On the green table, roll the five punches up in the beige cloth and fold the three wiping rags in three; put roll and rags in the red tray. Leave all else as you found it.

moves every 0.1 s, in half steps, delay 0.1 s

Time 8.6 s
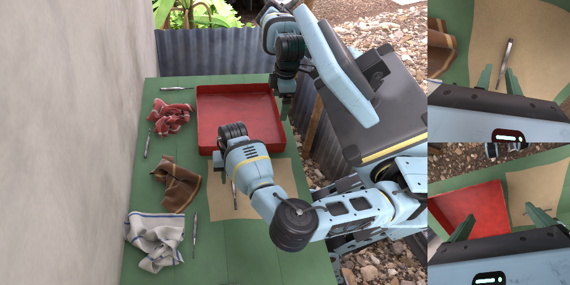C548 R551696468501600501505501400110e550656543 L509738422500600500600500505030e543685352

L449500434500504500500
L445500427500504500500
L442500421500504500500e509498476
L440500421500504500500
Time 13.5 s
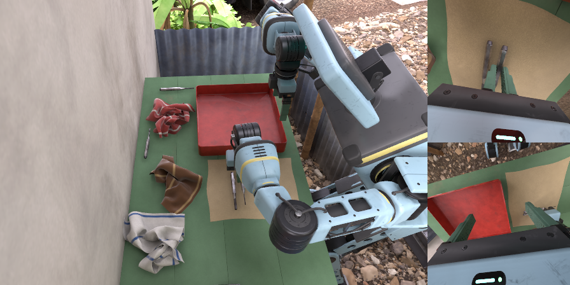C548 R551696468501600501505501400110e550656543 L521743428500600500600500505012e542687354

L502520504
L502512502
hold
hold
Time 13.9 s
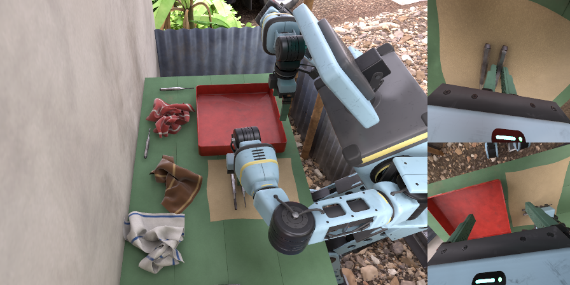C548 R551696468501600501505501400110e550656543 L521747428500600500600500506012e542689354

L500498500500500500507
hold
L498500500500500500510
L500500500500500500507
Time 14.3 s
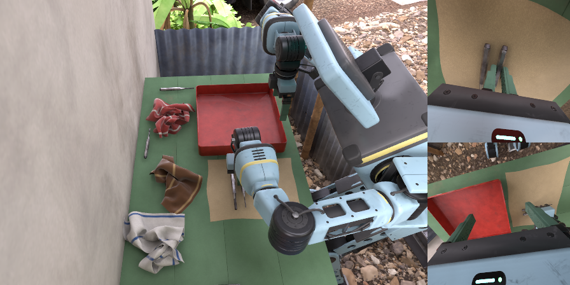C548 R551696468501600501505501400110e550656543 L521746428500600500600500506023e542689354

hold
L500500500
hold
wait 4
L500482496
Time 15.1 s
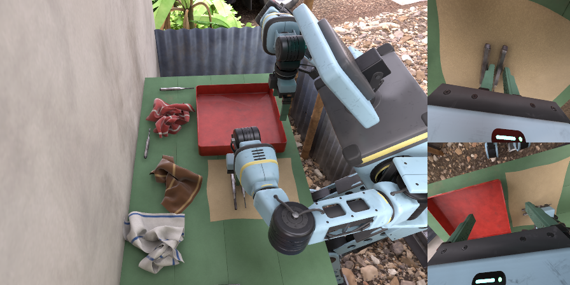C548 R551696468501600501505501400110e550656543 L521746428500600500600500506020e542689354

L498466494500496500503
L496462492500492500500
L497466488500492500500e504478492
L495478484500490500500e507480486
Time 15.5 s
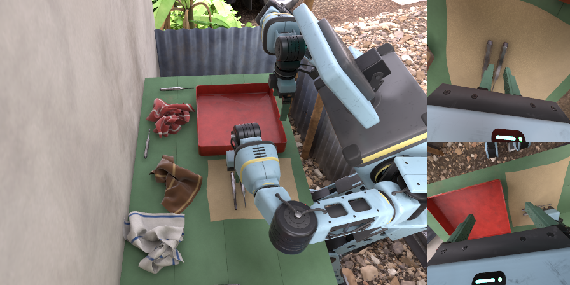C548 R551696468501600501505501400110e550657543 L521740427500600500600500509023e543685353

L495492480500488500500
L493498474500484500500
L494502468500480498503
L492500460500478500500
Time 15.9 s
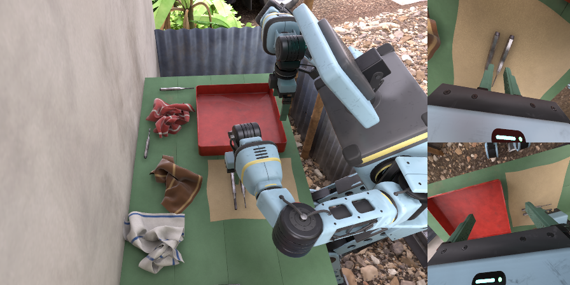C548 R551696468501600501505501400110e550656543 L519738422500600500598500520023e545684348

L490498453500476500500
L488498449500474500500
L487500445500472500500
L485500441500468500500
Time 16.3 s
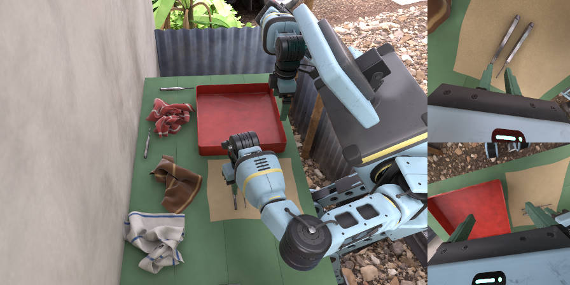C548 R551696468501600501505501400110e550656543 L517738411500600500592500538026e549685339

L485500437500468500503e526494457
L485498435500466500500
L485498433500464500500
L485500429498464500500
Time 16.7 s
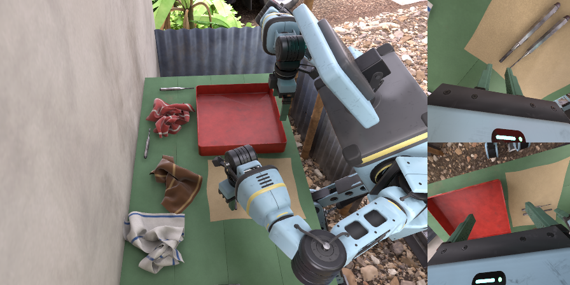C548 R551696468501600501505501400110e550656543 L514737397500600500580500561029e555684330

L483500429498464500500
L483500427500464500500
L483500427500464500500
L483500427500464498500e529498469
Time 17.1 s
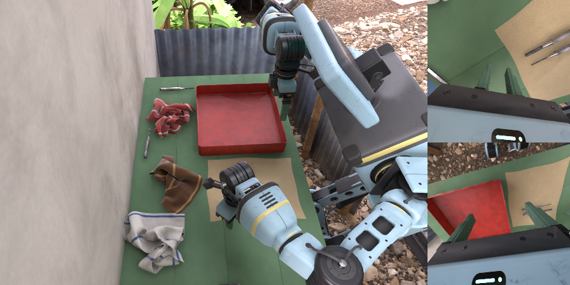C548 R551696468501600501505501400110e550656543 L511737381499600500560500580029e562686322

L485500431500466498503e527498473
L483498431500466500500e527498475
L483498431498466502500
L485500435500466500500
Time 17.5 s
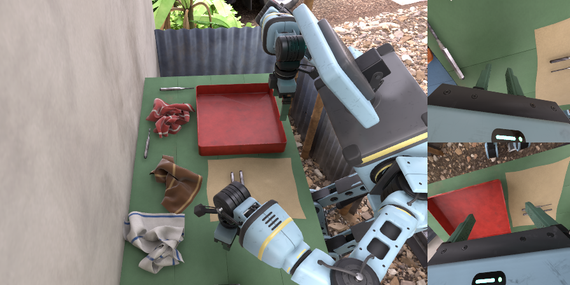C548 R551696468501600501505501400110e550656543 L508737368500600500540500592032e566685317

L487502439500468500500
L487500441500472500500
L489500445500474500500
L488500451498474500500
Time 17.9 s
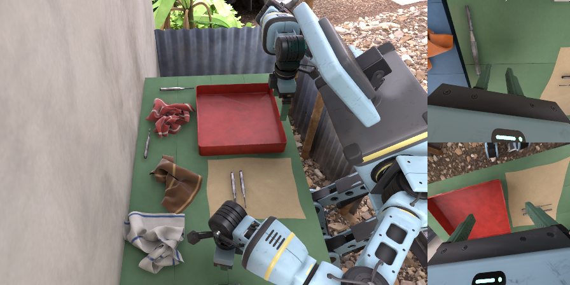C548 R551696468501600501505501400110e550656543 L505737352500600501514499599032e571686313

L488498455498476500500
L492498462500482500500
L494500468500484500500
L497500482
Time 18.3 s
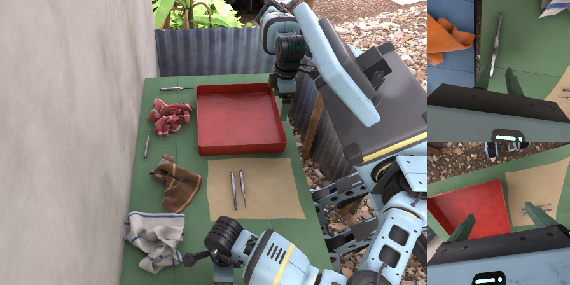C548 R551696468501600501505501400110e550656543 L503737343500600500497500600032e573687312

L498500496
hold
hold
L500512500
